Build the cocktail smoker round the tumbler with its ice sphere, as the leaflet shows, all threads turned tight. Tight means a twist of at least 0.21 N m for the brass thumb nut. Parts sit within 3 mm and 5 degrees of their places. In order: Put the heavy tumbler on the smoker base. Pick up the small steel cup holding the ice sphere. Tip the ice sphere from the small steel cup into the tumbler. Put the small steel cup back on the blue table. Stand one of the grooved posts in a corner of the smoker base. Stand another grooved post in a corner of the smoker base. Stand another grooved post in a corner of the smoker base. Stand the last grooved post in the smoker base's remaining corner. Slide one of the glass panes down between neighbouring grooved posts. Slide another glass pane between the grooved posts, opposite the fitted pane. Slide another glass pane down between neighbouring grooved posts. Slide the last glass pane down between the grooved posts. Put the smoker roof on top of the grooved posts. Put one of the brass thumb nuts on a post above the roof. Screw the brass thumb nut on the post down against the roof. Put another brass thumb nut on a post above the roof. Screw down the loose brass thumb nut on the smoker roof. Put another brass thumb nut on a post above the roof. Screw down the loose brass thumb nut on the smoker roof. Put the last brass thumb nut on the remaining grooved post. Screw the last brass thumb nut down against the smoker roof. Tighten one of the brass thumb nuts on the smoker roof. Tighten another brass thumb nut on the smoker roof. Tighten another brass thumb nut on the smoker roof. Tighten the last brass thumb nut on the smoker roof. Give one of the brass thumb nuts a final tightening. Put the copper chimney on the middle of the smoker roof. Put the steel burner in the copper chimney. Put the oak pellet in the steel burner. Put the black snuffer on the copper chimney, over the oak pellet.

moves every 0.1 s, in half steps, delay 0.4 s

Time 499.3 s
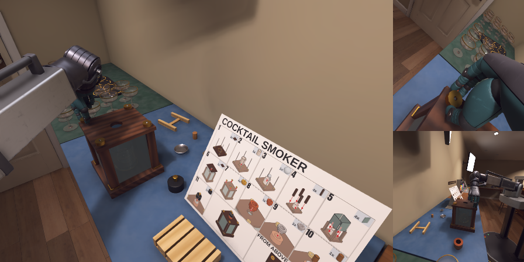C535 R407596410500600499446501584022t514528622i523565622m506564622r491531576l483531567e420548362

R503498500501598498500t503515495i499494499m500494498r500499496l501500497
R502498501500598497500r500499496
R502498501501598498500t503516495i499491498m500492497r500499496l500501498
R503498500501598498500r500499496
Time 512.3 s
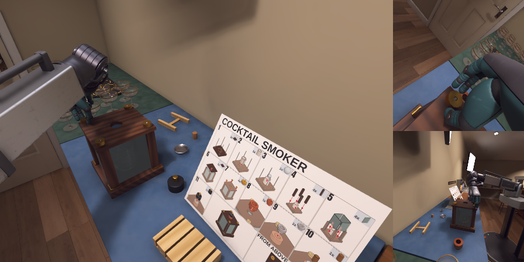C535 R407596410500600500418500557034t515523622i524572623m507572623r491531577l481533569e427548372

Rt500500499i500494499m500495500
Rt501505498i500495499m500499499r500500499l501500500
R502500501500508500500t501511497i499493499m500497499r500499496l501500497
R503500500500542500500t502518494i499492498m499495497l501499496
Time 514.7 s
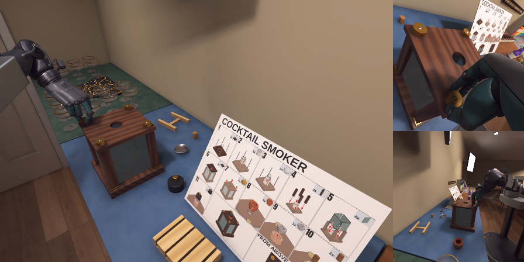C535 R407596409500600500593500462021t515528622i524564623m506565622r492529566l484531557e383547391

R504496498500496500500t501504499i499498500m500499500r500500499l501500500
R504496498500484500500t500499500i500501500m500501500r500500501l501500500
R503496500500446500500m500502500l500500501
R504498501500410500500t500500499i500501500m500502500
R503500500500394500500t500500499i500502500m500502500
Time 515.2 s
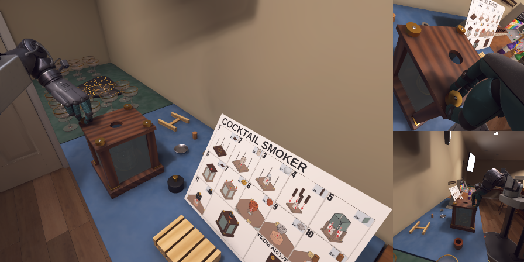C535 R407596409500600500592500462021t515528622i524564623m506564622r492529565l483531557e383547391

R502500501500390500500t500498500i500504500m500503500r500500499
R502500501502390501500t500496500i500508500m500505500r500500503l500500502
R503500500502388501500t499495500i500506499r499501507l500499505
R500502500502388501500t500498500l500501508
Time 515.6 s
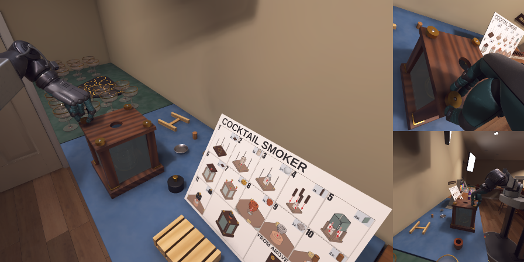C535 R408596409500600499600500508025t515526622i524565623m506566622r492529566l483531558e384547376

R502502501502390501500m500502501r499502508l500501507
R502500501502390501500t500501500r500501503l499502506
R502500501500390503500t500501500r500501503l499501506
R502500501500390503500r500501502l500500504
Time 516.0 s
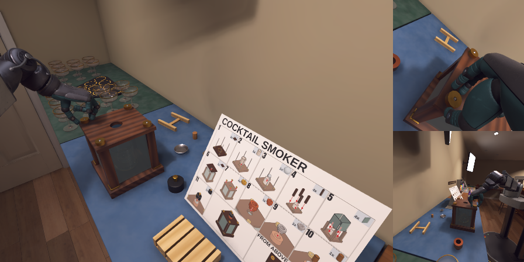C535 R408596409500600498562501579035t515522622i524572623m506571622r492529570l483530561e396548360

R502500501502388504500l500501502
R502500501500390503500l500501502
R503498500500396503500l500501501
R503498500499436504500
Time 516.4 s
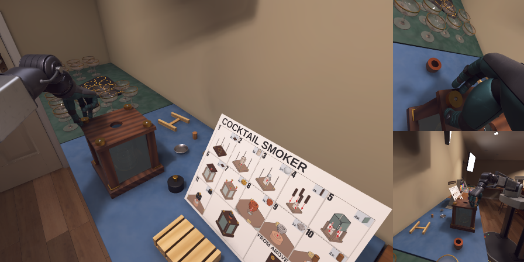C535 R407596410501600498484502599035t515522622i524573622m506572623r492531576l482532569e414548359

R504498501499478504500
hold
R500500500
hold
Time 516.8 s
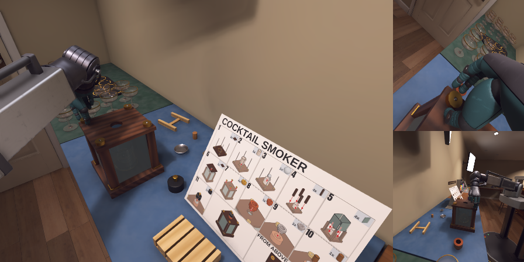C535 R407596410501600500421501561035t515523622i524573622m506572623r492532578l482532570e427548372

hold
Rt500504500i500499501m500496500
Rt500505500i500495501m500494500
Rt500505500i500492500m500494500
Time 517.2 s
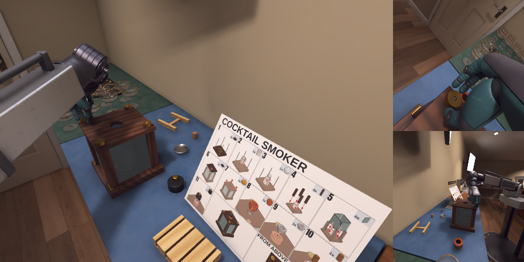C535 R407596410500600500418500557035t515523622i524573622m506572623r492532578l482532570e427548372

Rt500499500i500494500m500494500
Rt500502499m500499499
R501498498500508500500t500507498i499497499m500498498r500499499l501500499
R503500500500542500500t501514496i499494498m500496497r500499496l501499497
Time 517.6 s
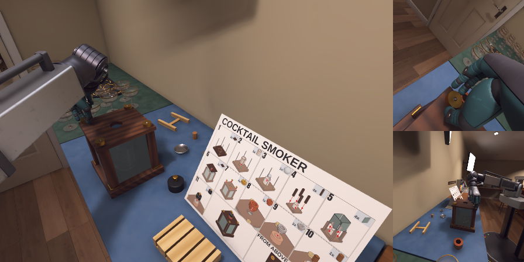C535 R407596410500600500418500558027t515525622i524568623m506567623r492532578l482532570e427548372

R503500500500578500500t502519494i499491498m500492497l502499496
R501498498500594500500r500499496l502499496
R503498500501598498500r500499496l502500496
R503498500501598498500t505517495r500499496l501499496
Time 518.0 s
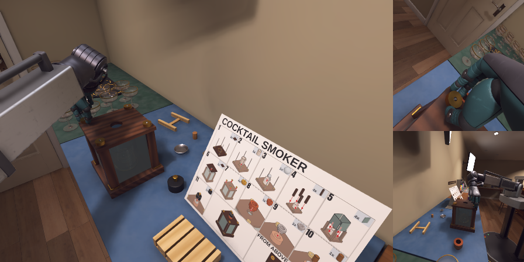C535 R407596410500600499427500568023t514527622i523564623m506564622r492531577l482532569e425548369

R503498500501596498500i498492498r500499496l501499496
R503498500501596498500m499493498r500499496l501499496
R503498500501598498500r500499496l501500497
R503496500501598498500r500499496l500500498
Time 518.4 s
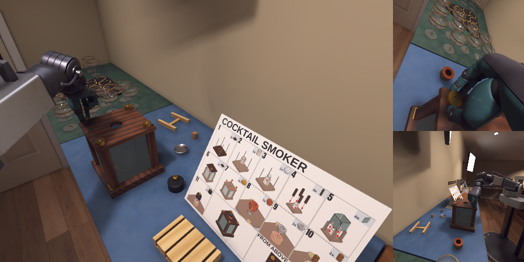C535 R407596410500600499489501599020t513528621i524563623m506564622r492530573l483531564e412548358

R503496500501600498500r500499496l500500498
R503496500500600497500
R503496500500600497500t504515495r500500496l500501499
R504496501498600499500
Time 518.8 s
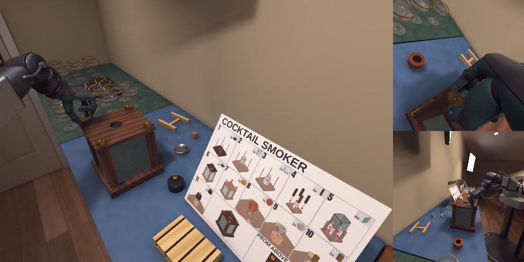C535 R407596409499600499557501582020t514529621i524564623m506564622r492529568l484530559e396548359

R503496500498600499500
R504496498498600499500
R504496498498590499500
R503494500498558499500t502515495r500501498l501500500
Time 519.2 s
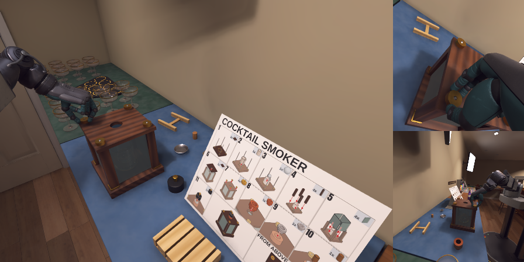C535 R407596409499600500597501522020t515529622i524564623m505563622r492528565l483531557e384548374

R504494501498522499500
hold
hold
R503500500
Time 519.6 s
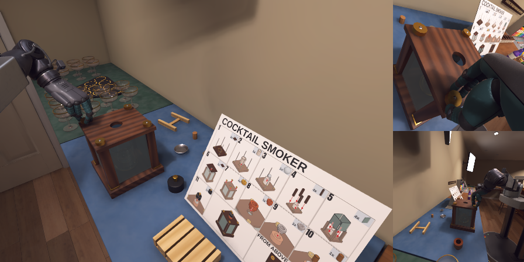C535 R407596409500600500593500463020t516529622i524564623m505563622r492529565l483531557e383547391

hold
Rt501514495
R503498500
Rt501512496i499493498m500495498
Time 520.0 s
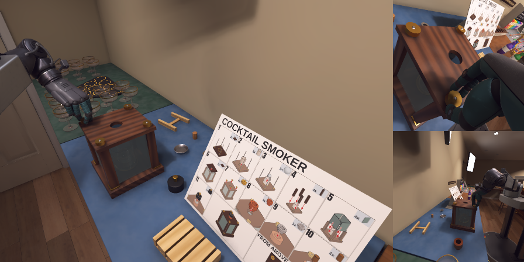C535 R407596409501600499592499461020t515529622i523564623m505563622r493529564l483531556e383548392

R503496500500496500500t501505499i500497499m500498499r500500499
R504496498500488500500t501500500i500501500m500501500r500500501
R504496498502454501500r499500500
R504498501500416503500t500500499i500501500m500501500r500500499
R503498500500396500500t499500499i500501500m500501500r500500499
R502498501500392500500t499499500i500503500m500503500
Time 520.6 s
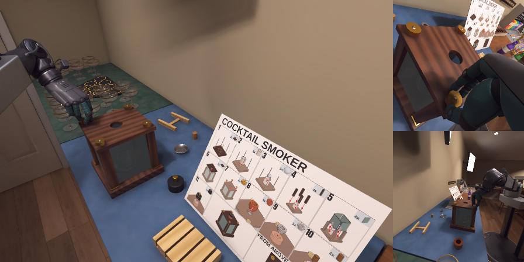C535 R407596409501600499593499463021t515528622i524564623m505563622r493529564l483531556e383547390

R502500501500390500500t499496500i500506500m500506500r500500503l500500502
R502502501502390501500t500495500m500506500r499501507l499500505
R500502500502390501500t500498500i500504500m501505500r499501505l499501510
R503500500502388501500r499502509l499501507
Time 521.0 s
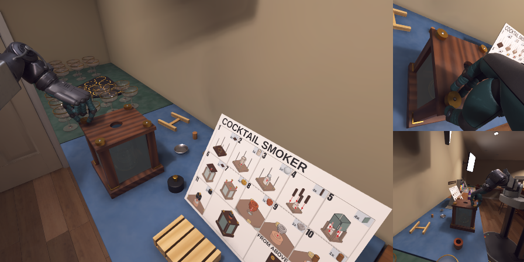C535 R408596409500600499597500524025t515526621i524566623m505565622r493529565l483531557e385547372

R503500500502388501500r500501503
R502500501502388504500r500501503l500501502
R502500501502390504500r500501504l500501505
R502500501500392503500
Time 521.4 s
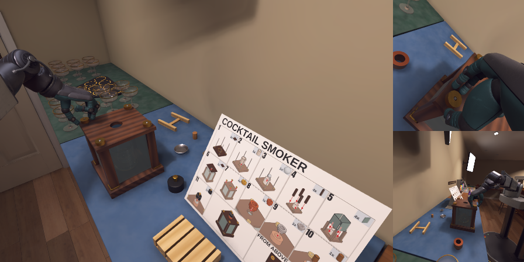C535 R407596409501600498549501587034t515522622i524571623m506571622r492530571l482531563e399548358

R502500501500388503500l500500504
R502500501500390503500
R503498500500426503500
R503498500499470504500
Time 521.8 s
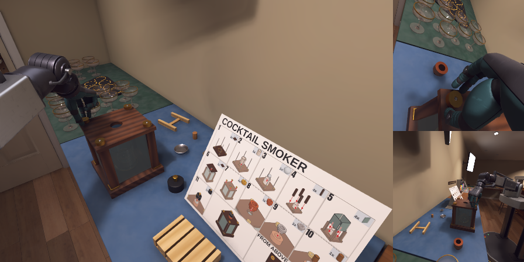C535 R407596409501600499469501595034t515523622i524572623m506572622r492531576l482532568e417548361

hold
R502498501499498502500
hold
hold
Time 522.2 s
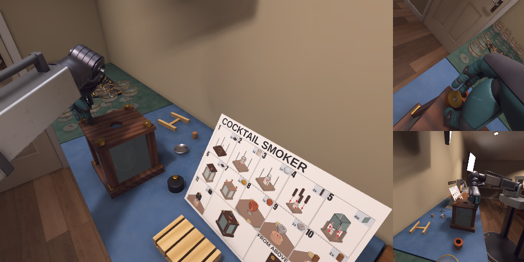C535 R407596410501600500419500558034t515523622i524572623m506572622r492532578l482532570e427548372

R503500500t500504500i500497500m500497500
Ri500496500m500496500
R503500500500502500500t500504500i500496500
Rt500504500i500496500m500496500
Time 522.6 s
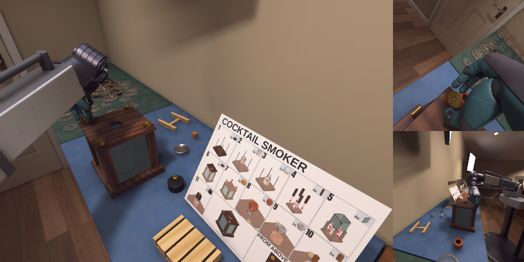C535 R407596410500600500418500557034t515523622i524572623m506572622r492532578l482532570e427548372

Rt500499500i500496500m500496500
R502500501500502500500i500496500
R502500501500532500500t500503499i499500500m500501500
R503500500500572500500t501510498i499498499m500499499r500499497l501500499
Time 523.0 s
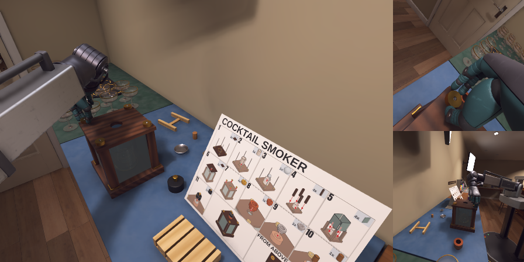C535 R407596410500600500418500558027t515526622i524568623m506568622r492532578l482532570e427548372

R502500497500594500500t502517495i499495498m500495498r500499496l501499496
R502498497501600498500t503519494i499493498m500493497l502499496
R503498500501598498500i499492498r500499496l502499496
R503498500503598500500t503516495m499494498r500499496l502500496
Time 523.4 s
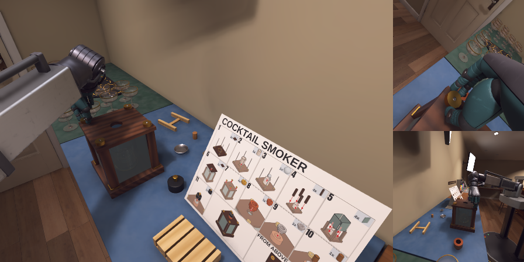C535 R407596410500600499435501576025t514526622i523565623m506566622r492531578l482532570e423548367

R503496500503600500500r500499496l501499496
R504496501501600498500r500499496l501499496
R504496501501598498500i499491498m500493498r500499496l500499496
R504496501501600498500t504516495r500499496
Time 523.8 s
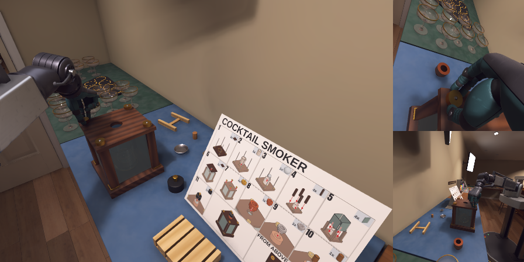C535 R407596409499600499503501600020t513529621i523564622m506564621r492530574l483531565e409548357

R504496501500600497500r500499496
R504496501500600497500r500499496l500501498
R503496500500598497500
R503496500498600499500
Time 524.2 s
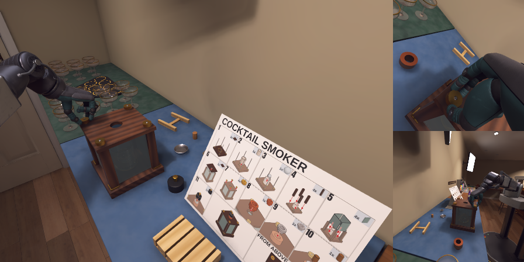C535 R407596409499600500569501572020t514529621i523564622m506564622r492529569l484530560e393548361

R506496499498600499500r500500497l501501499
R504494498498598499500
R504494498498566499500
R506494499498528499500
